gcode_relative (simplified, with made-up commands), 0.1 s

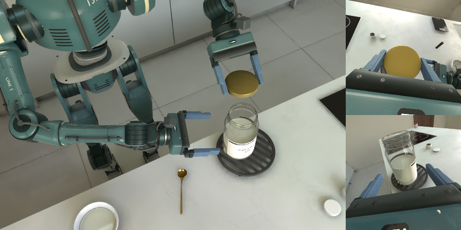R 552 214 131, 29 92 -25, 95 -30 0, 110. L 543 309 278, 81 -11 -58, -14 -99 -1, 85. Camera 991 -32 920, -56 18 -81, 42 90 -8

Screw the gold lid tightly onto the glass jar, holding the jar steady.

T1 G91 G1 X2.2 Y8.3 Z-3.4 A-0.2 B0.1 C0.0 S109.8
T2 G91 G1 X0.0 Y0.0 Z0.0 A0.0 B0.0 C0.0 S76.8
